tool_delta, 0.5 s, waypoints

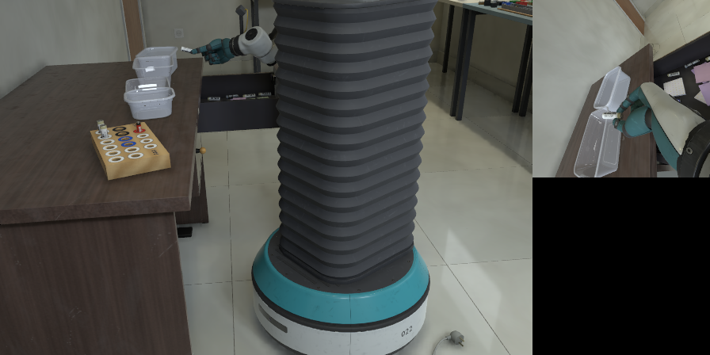R -244 318 1660, -97 15 -16, -13 23 97, 2, tips 15 34 124, 16 58 125, 6 45 63, -10 42 56, -22 42 51. Base. Camera 1141, -1 42 91, 100 3 0

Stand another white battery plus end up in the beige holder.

R573414585520548567498t502511497i502489496m500500500r499501500l500500500 B500500500
